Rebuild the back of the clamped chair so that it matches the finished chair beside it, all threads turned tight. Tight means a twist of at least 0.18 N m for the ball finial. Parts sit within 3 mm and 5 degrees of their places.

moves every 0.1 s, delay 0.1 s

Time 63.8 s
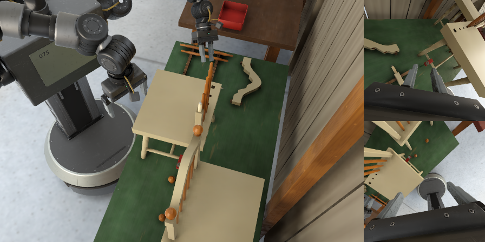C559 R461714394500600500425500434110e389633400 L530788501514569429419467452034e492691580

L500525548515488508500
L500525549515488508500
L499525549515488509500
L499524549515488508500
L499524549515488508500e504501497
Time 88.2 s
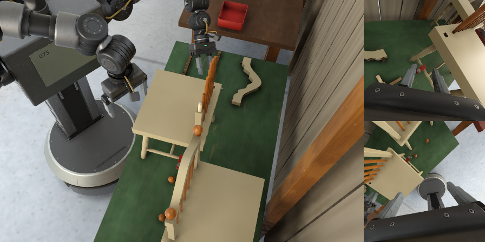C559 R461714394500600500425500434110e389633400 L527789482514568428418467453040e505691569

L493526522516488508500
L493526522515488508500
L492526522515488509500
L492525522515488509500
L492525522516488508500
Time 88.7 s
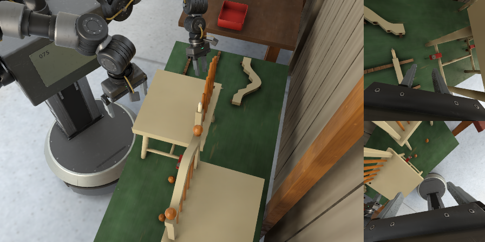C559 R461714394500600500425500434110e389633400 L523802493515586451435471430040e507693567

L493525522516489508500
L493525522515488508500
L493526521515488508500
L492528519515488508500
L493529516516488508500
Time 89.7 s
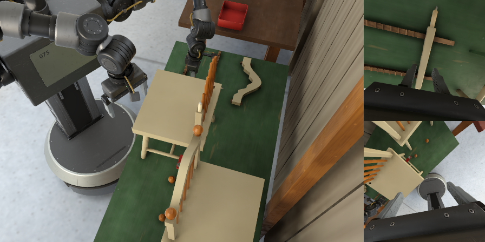C559 R461714394500600500425500434110e389633400 L517829510500600500472500404040e515725561

hold
hold
L500511500
L501522501
L500528501
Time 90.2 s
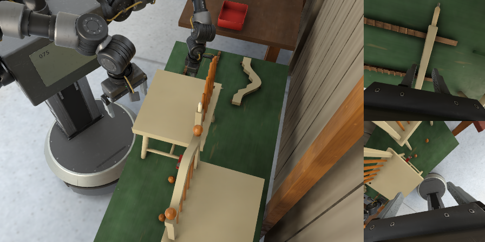C559 R461714394500600500425500434110e389633400 L517830510500600500472500404040e515726560

L500526500
L499521500
L500515500
L500508500
L500503500
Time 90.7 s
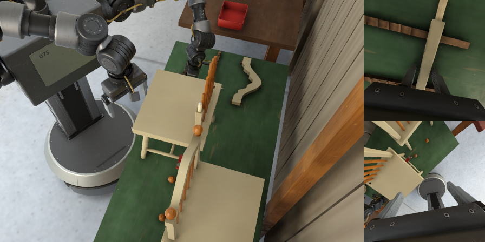C559 R461714394500600500425500434110e389633400 L517842510500600500471500404040e514735559

hold
L500500500500500500460
hold
hold
hold
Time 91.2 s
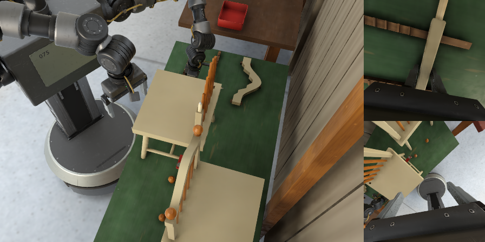C559 R461714394500600500425500434110e389633400 L517843510500600500471500404023e514735559

hold
hold
L500484500499501499500
L501469499497503498500
L502461496492506496500
L502461492488510494500
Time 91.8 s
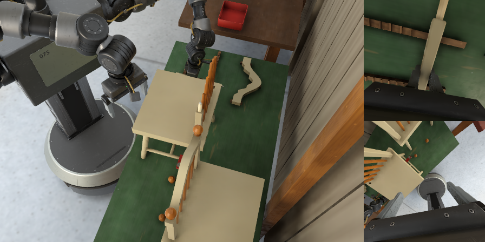C559 R461714394500600500425500434110e389633400 L517838510501600498470499405022e514730560

L503462488485511493500
L504463486485512493500
L506464484485512492500
L506463482484512492500e491459503
L506463481484512492500e489465505
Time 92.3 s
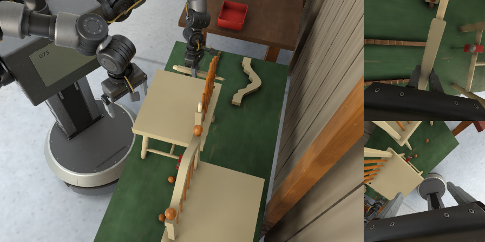C559 R461714394500600500425500434110e389633400 L519819505510596475452483414022e513704563

L505464481484512492500
L506464481485512491500
L505464482485512492500
L506463481485512492500
L505463482485512492500
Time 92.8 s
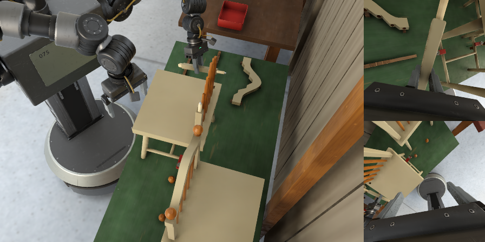C559 R461714394500600500425500434110e389633400 L522801495515585449433471432022e508689565

L504463481484512492500
L503464482485512492500
L504464482485512492500
L505463482485512492500
L504463482485512492500
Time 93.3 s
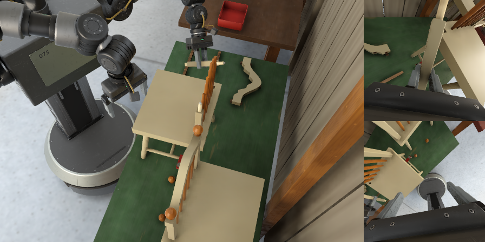C559 R461714394500600500425500434110e389633400 L524783486512566426417467456022e502682568

L504464481485511492500
L504464480485511492500
L504464479485512492500
L504465478485512492500
L504466477485512492500
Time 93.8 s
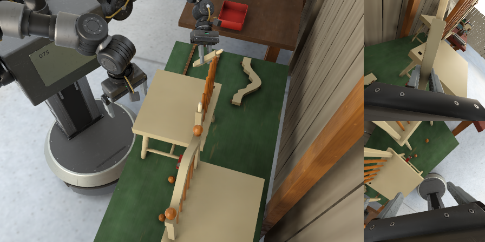C559 R461714394500600500425500434110e389633400 L526765477504544411406471482022e500682570

L505467476484512492500
L506468475484512492500
L506470474485512492500
L506473473486511492500
L506477471485511492500
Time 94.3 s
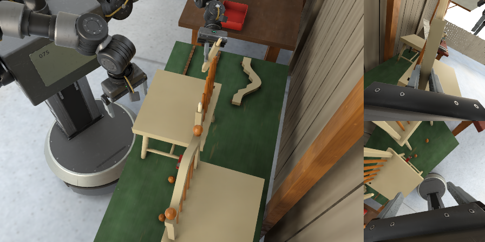C559 R461714394500600500425500434110e389633400 L528749465488520403402483509022e504691570

L507482471485511493500
L506494475488510494500
L504505483491507495500
L501507491
L500503497498501499500
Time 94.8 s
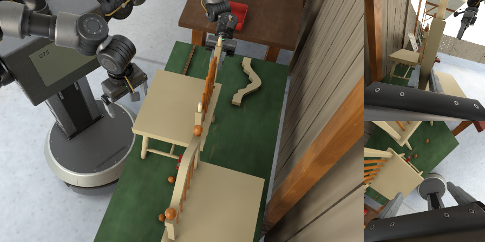C559 R461714393500600500425500434110e389633400 L531743452472501404404499528022e512709565

hold
hold
hold
L500502500
L500504500
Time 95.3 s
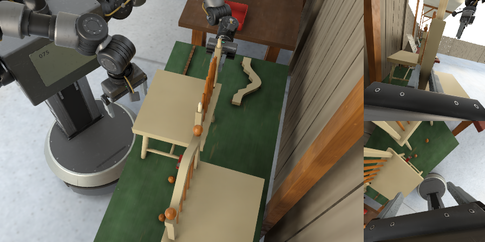C559 R461714394500600500425500434110e389633400 L531744452471500404404500529022e513711564

L500505500
L500505500
L499506500
L499506500
L500506500
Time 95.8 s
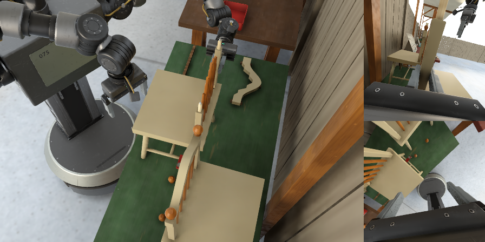C559 R461714394500600500425500434110e389633400 L532747452471500404404500529022e513713564

L500506500
L500506500
L500506500
L499506500
L499506500
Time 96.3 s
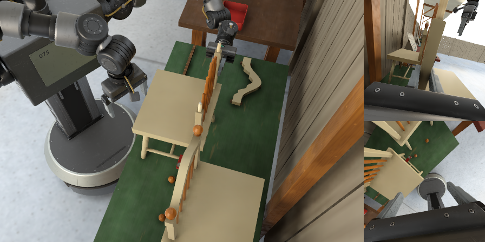C559 R461714394500600500425500434110e389633400 L532750452471500404404500529022e514714563

L500506500
L500506500
L500505500
L500503500
L500503500
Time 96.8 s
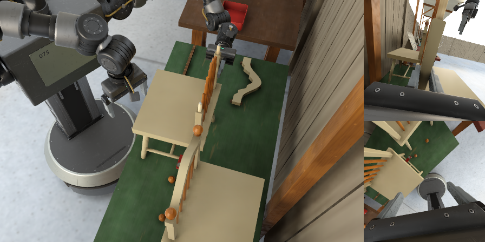C559 R461714394500600500425500434110e389633400 L531752452471500404404500529022e514716563

L500500500
hold
hold
hold
hold
hold
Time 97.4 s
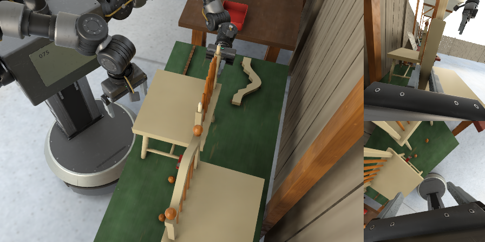C559 R461714394500600500425500434110e389633400 L531752452471500404404500529022e514716563

L500500500500500500519
hold
hold
hold
L501500504
L505500518501500500500
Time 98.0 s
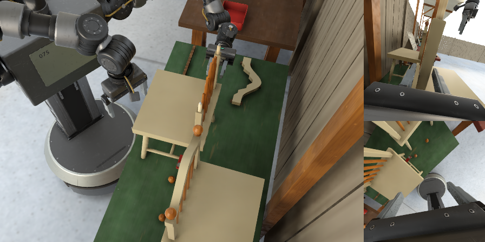C559 R461714394500600500425500434110e389633400 L532752452471500404404500529041e514716563

L509500527
L506500520
L502500508
Le497503503
hold
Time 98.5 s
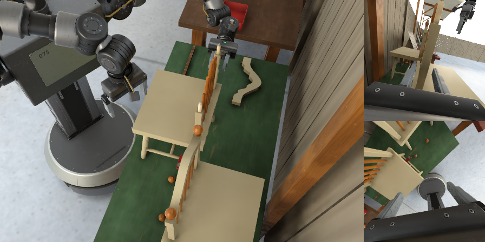C559 R461714394500600500425500434110e389633400 L534753460471501404404500529041e513712564

L500499499500500500500
L499501500e497503503
Le497504504
hold
hold
